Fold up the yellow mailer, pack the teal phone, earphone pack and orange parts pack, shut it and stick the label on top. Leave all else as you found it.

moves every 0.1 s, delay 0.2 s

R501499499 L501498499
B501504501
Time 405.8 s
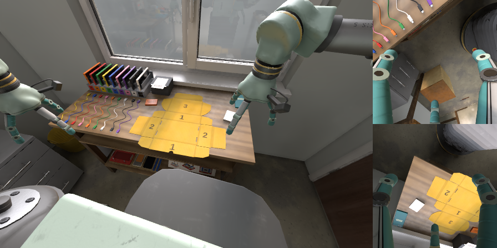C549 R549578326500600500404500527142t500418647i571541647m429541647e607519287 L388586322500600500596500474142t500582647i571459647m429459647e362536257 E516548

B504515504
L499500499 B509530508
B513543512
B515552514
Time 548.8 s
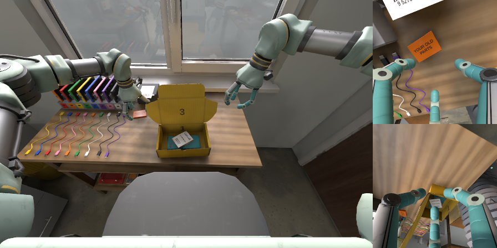C549 R549587354476597499485495401037t500473646i523513646m477513646e611528303 L439616369500600500598500519081t500549647i542476647m458476647e402541311 E500549

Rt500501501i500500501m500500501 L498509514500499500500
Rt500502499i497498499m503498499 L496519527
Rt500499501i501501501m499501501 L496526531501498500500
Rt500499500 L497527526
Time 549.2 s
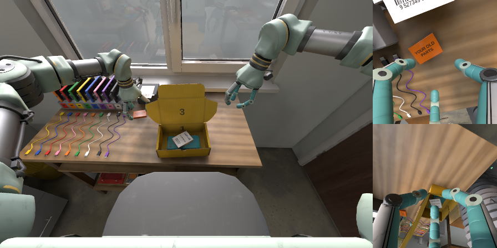C549 R549587354476597499485495401033t500475646i521512646m479512646e611528303 L439617372500600499598500520081t500549647i542476647m458476647e403542312 E500549

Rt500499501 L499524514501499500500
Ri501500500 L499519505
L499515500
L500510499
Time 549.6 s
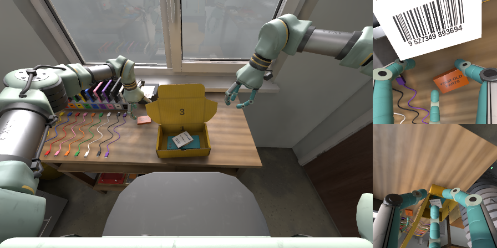C549 R549588354476597499485495401034t500475647i521513647m479512647e611528302 L438627380500600500598500521081t500549647i542476647m458476647e411550316 E500549

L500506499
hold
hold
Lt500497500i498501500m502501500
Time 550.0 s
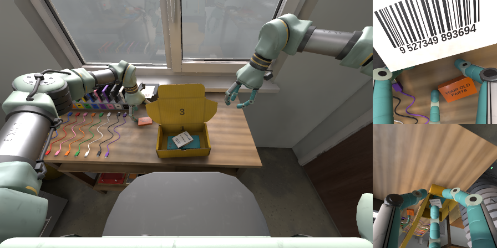C549 R549587354476597499485495401034t500475647i522512646m479513647e611528302 L438630380500600500598500521082t500549647i542476647m458476647e412553317 E500549

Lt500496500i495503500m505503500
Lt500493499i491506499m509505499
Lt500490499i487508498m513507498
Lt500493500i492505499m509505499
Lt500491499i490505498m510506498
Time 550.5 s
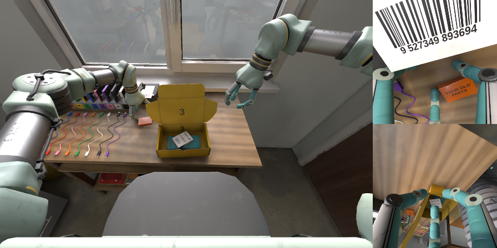C549 R549588354476597499485495401034t500475647i522512646m479513647e611528303 L438631380500600500598500521070t500544646i537479646m463479646e412553317 E500549

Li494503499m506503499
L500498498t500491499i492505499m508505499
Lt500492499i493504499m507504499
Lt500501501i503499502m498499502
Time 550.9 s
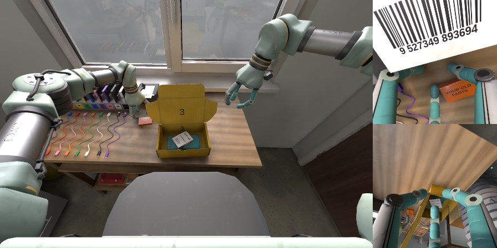C549 R549588354476597499485495401034t500475647i522512646m479513647e611528302 L438631380500600500598500521048t500534645i526485644m473485644e412553317 E500549

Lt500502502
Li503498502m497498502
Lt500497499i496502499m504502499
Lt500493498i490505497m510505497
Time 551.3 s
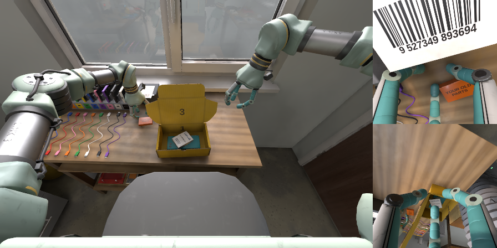C549 R549588354476597499485495401034t500475647i522512646m479513647e611528302 L438631380500600500598500521046t500532646i527485646m474485646e412553317 E500549

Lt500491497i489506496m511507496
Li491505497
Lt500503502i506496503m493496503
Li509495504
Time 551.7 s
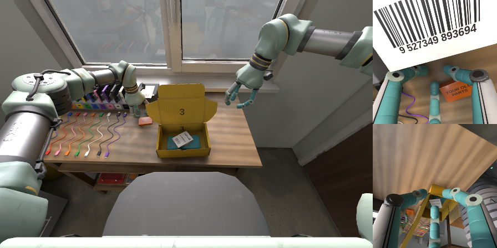C549 R549588354476597499485495401034t500475647i522512646m479513647e611528302 L438631380500600500598500521028t500525644i518490643m483490643e412553317 E500549

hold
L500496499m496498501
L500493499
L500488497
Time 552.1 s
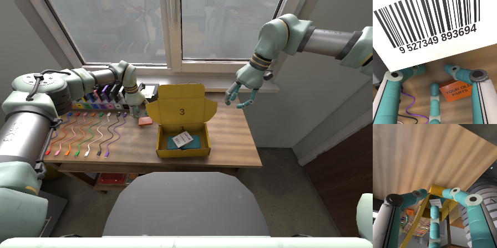C549 R549588354476597499485495401034t500475647i522512646m479513647e611528302 L438631380500600500598500521041t500529646i524486646m476486646e412553317 E500549

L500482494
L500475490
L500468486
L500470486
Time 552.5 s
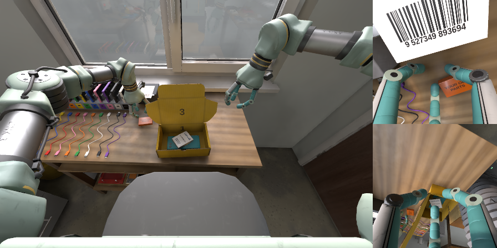C549 R549588354476597499485495401034t500475647i522512646m479513647e611528302 L438627379500600500598500521042t500529647i525485647m474485647e411551316 E500549

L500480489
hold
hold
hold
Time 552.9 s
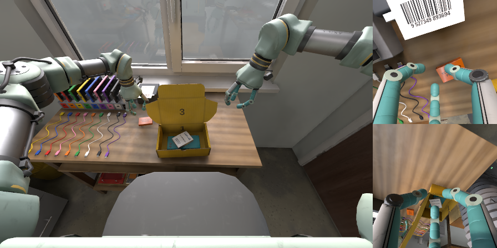C549 R549587354476597499485495401034t500475647i522512646m479513647e611528303 L438618376500600500598500521042t500529647i525485647m474485647e407544314 E500549

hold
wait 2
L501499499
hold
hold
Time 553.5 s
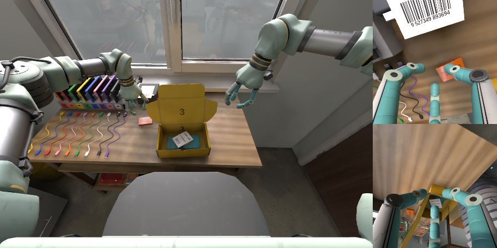C549 R549588354476597499485495401034t500475647i522512646m479513647e611528303 L438618376500600500598500521042t500529647i525485647m474485647e406544314 E500549

hold
L511499492500502500500t500504500i504498500m497498500
L520500485500503500500
L526503481500504500500t500512500i510494500m490494500
L522506482t500517500i515491500m485491500
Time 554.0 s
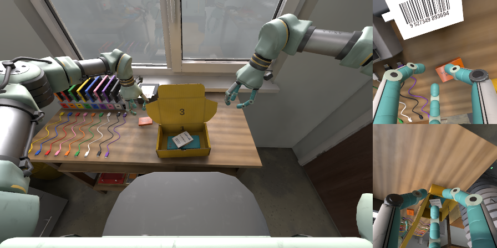C549 R549588354476597499485495401034t500475647i522512646m479513647e611528302 L439618375500600500598500521044t500530647i526485647m474485647e407544314 E500549

L517515484500502500500
L512522486
L507525490
L503522495
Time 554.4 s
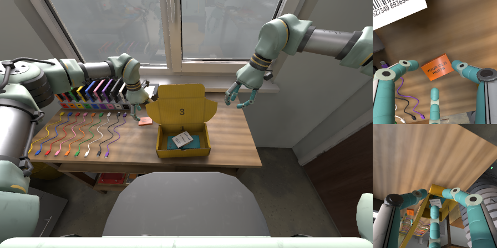C549 R549588354476597499485495401034t500475647i522512646m479513647e611528303 L447621370500600500598500517074t500546647i539477647m461478647e407544314 E500549

L501516498
L500511499
hold
hold
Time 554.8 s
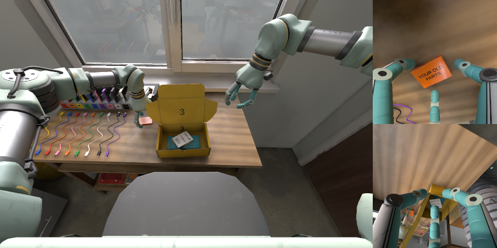C549 R549588354476597499485495401034t500475647i522512646m479513647e611528302 L449629368500600500599500517081t500549647i542475647m458476647e407549314 E500549

hold
Lt500497500i498502500m502501500
Lt500496500i495503500m505503500
Lt500493499i491506499m509505499
Lt500490499i487507498m513507498
Lt500497500i498501500m502501500
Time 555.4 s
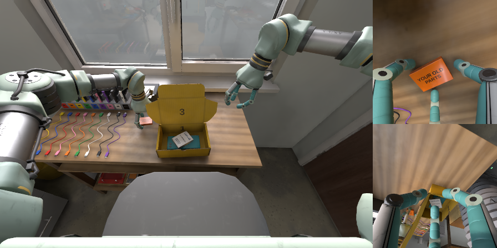C549 R549588354476597499485495401034t500475647i522512646m479513647e611528303 L449630368500600500599500517078t500547647i541476647m459476647e407550314 E500549

L500499499t500498500i498501500m501501500
Lt500497500i495502500m504503500
Lt500491499i489506498m511506498
Li489506497m511506497
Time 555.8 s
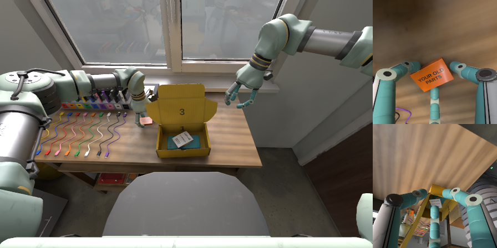C549 R549588354476597499485495401034t500475647i522512646m479513647e611528302 L449630368500600500599500517063t500540646i534481646m466480646e407550314 E500549

Lt500491498i489506497m512506497
hold
Lt500493498
Li489505497
hold
L499497499
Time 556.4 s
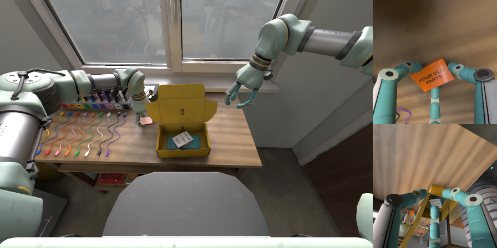C549 R549588354476597499485495401034t500475647i522512646m479513647e611528302 L449631368500600500599500517054t500536646i531483646m469483646e407550314 E500549

L499494499
L499490499
L498485497
L496479495
L492472492
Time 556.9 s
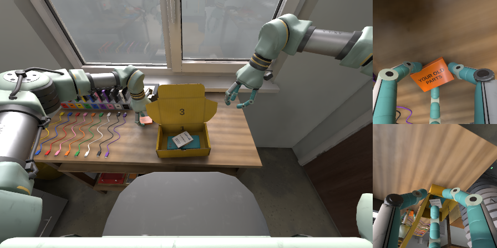C549 R549588354476597499485495401034t500475647i522512646m479513647e611528302 L449629368500600500599500517054t500536646i531483646m469483646e407550314 E500549

L490468491
L491475492
L495486495
hold
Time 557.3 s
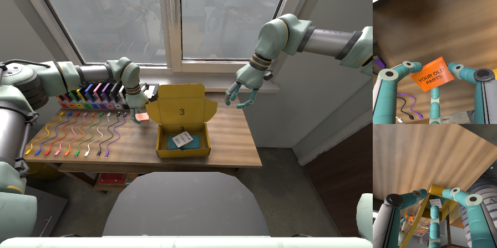C549 R549588354476597499485495401034t500475647i522512646m479513647e611528302 L446620366500600500599500517054t500536646i531483646m469483646e404544312 E500549

hold
hold
L497495489501490496500
L494492478502480491500
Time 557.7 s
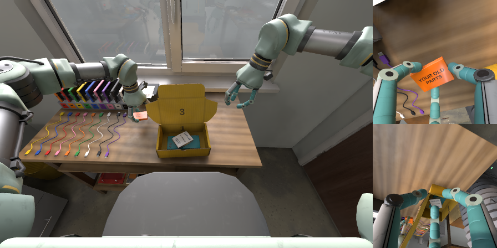C549 R549588354476597499485495401034t500475647i522512646m479513647e611528303 L445618365500600500599500517054t500536646i531483646m469483646e402542311 E500549

L491488466503466486500
L493486459502458484500
L497485457500452484500
L504485458497449485500i488504497m511504497
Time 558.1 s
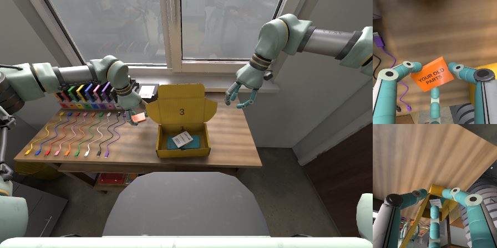C549 R549588354476597499485495401034t500475647i522512646m479513647e611528302 L444616358510599504590489541054t500536646i531483646m469483646e394543306 E500549

L511486462495448487500
L518486465493448489500
L525487469492448491500
L531488473490448493500
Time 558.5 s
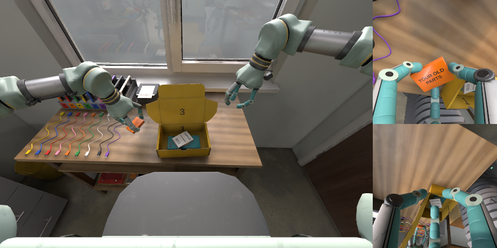C549 R549587354476597499485495401034t500475647i522512646m479513647e611528303 L446611344522597511549479585054t500535646i530482646m470483646e380547293 E500549

L539490477489448496500
L547492481489448498500
L555494486489448500500
L562497491489448502500e563497550
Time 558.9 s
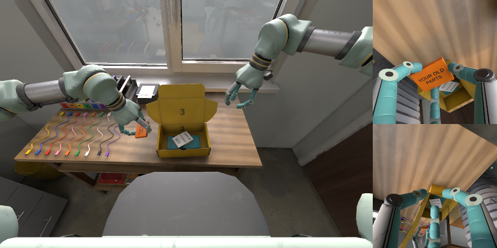C549 R549587354476597499485495401034t500475647i522512646m479513647e611528303 L457608336522597515489488599054t500535646i530482646m470483646e380549294 E500549

L567501496488450505500
L570505501488454507500
L571509506487459507500
L567514509488465507500
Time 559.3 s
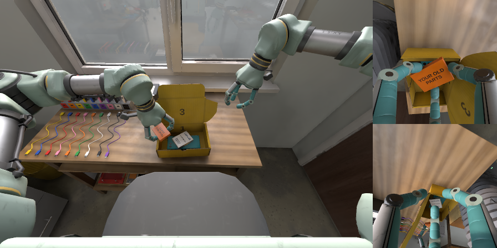C549 R549588354476597499485495401034t500475647i522512646m479513647e611528303 L477607333510599511435498576054t500535646i530482646m470483646e399548310 E500549

L546520507492477505500
L523526504
L505526501
L499524499500499499500
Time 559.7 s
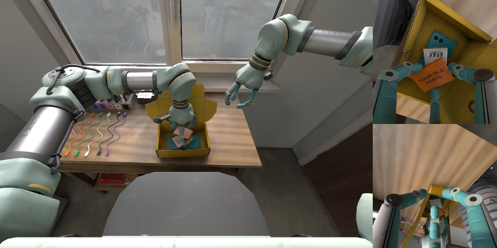C549 R549588354476597499485495401034t500475647i522512646m479513647e610528302 L497613336499600500412500547054t500535646i530482646m470483646e427551322 E500549

L498519499
L499515499
L499510499
L499506499
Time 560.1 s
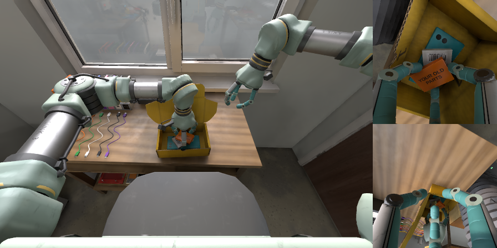C549 R549588354476597499485495401034t500475647i522512646m479513647e611528303 L498621336500600500411500545054t500535646i530482646m470483646e430557322 E500549

hold
hold
hold
hold
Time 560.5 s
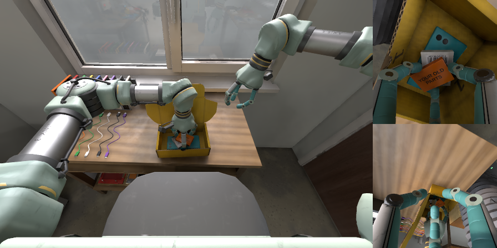C549 R549588354476597499485495401034t500475647i522512646m479513647e611528303 L498624336500600500411500545054t500535646i530482646m470483646e429559322 E500549

Lt500494499i488504497m512504497
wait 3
R490496500500499500500 L499499499t500497500i494502499m506502499
R479494501500498500500 Lt500500499i500501500m500501500
R467494506 Lt500501500i501499500m499499500
R461495511500500500500 L498498500t500503500i502499500m498499500
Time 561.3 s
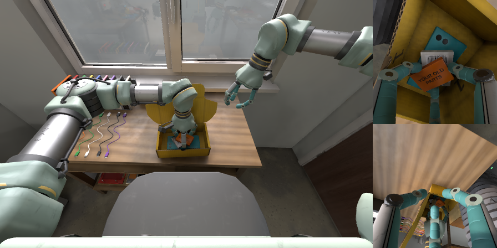C549 R547587354476597499486495401034t500475647i522512646m479513647e610528303 L498624336500600500411500545055t500535646i531482646m469482646e429559322 E500549

R465497512500501500500 L498494500t500504500i503498500m497498500
R473498510500502500500 L499488499t500505500i504497500m496497500
R485499505 L500480499t500504500i504498500
L501472498t500503500m497498500
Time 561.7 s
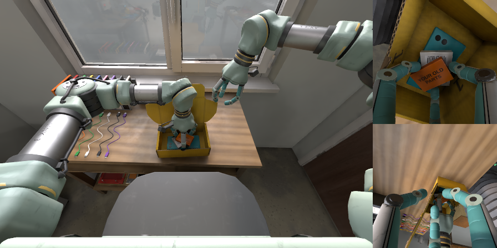C549 R536586358476597498486495401034t500475647i522512646m479513647e602527309 L498623336500600500411500545061t500539646i533481646m466481646e429559322 E500549

L500463499
L498456499501502501500t500500501i499500500m500501500
L491455501504508501500t500496500i495503500m505503500
L483456503508514502500t500497500i498501500m502502500
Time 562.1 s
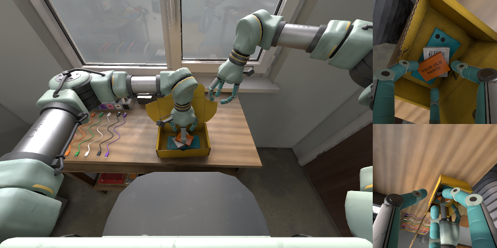C549 R533586359476597499485495401034t500475647i522512646m479513647e598527311 L498614336500600500411500545068t500542646i536479646m463479646e429554322 E500549

L472453507512517504500i498502500m502501500
L463448510514516505500t500495499i494504499m507504499
L456446515514511504500t500496500i496502500m504502500
L451450519511508501500t500492500i493504500m507504500
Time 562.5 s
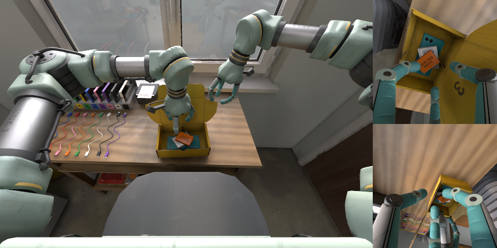C549 R533586359476597499485495401034t500475647i522512646m479513647e598527310 L492598338498599510419492558062t500539646i534481646m466481646e425541320 E500549

L445463525504513496500t500497501i497502501m503502501
L443478530496523492500t500493501i497502501m504502501
L448495530491535489500t500496500i496502500m504502500
L458508527490542487500t500495500i495502500m505503500
